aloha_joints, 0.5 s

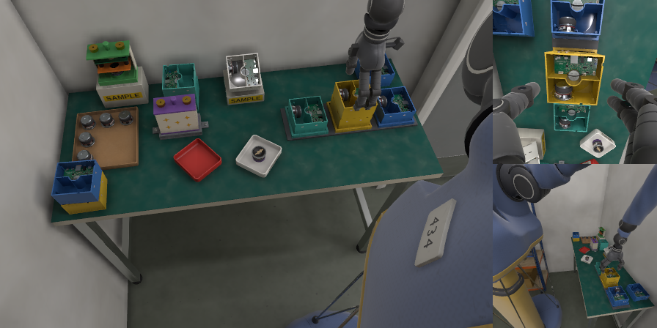R joints 17 115 -80 128 -25 -11 -13, 204 -690 152, 2 0 -100, -39 92 -1, 112, tips 0 -68 177, 15 66 178, -15 66 178. Torso joints 891. Base. Camera 286 126 980, 15 -50 -85, -96 -27 -1
[0.291, 2.006, -1.389, 2.232, -0.445, -0.188, -0.231, 0.73, 0.000, -0.068, 0.177, 0.015, 0.066, 0.178, -0.015, 0.066, 0.178, 0.891, 0.000, 0.000, 0.000]

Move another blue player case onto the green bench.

[0.315, 1.877, -1.159, 2.274, -0.692, -0.252, -0.041, 0.74, 0.000, -0.068, 0.177, 0.015, 0.067, 0.178, -0.015, 0.067, 0.178, 0.892, 0.000, 0.000, 0.000]
